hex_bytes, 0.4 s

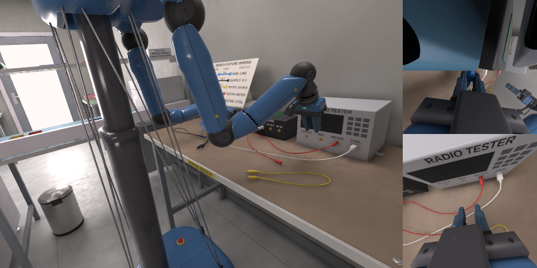R 392 270 716, 33 91 24, 58 0 -82, 24. L 203 349 1086, 75 53 -39, 34 -82 -46, 18. Base. Camera 403, -4 33 94, 99 11 0

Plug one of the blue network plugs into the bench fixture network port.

800800800800800800BF18917FE836800800800FFF800800800
